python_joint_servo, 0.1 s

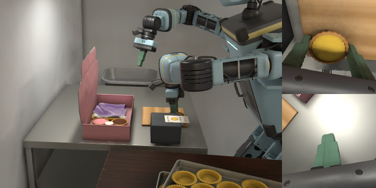R joints 131 49 -106 104 101 -60 -2, 546 -186 174, 25 34 -91, 82 -57 1, 0. L joints 112 30 -101 114 91 -83 73, 385 101 39, -14 3 -99, -18 -98 0, 64. Torso joints 433. Base. Camera 509 1333 580, 2 -94 -35, -100 -3 3
right.servo_j([2.291, 0.856, -1.842, 1.818, 1.762, -1.053, -0.038])
right.gripper.move(0.000)
left.servo_j([1.947, 0.524, -1.758, 1.996, 1.594, -1.440, 1.283])
left.gripper.move(0.064)
torso.move(0.433)
base.move(0.000, 0.000, 0.000)

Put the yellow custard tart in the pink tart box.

left.servo_j([1.958, 0.527, -1.747, 2.001, 1.609, -1.452, 1.284])
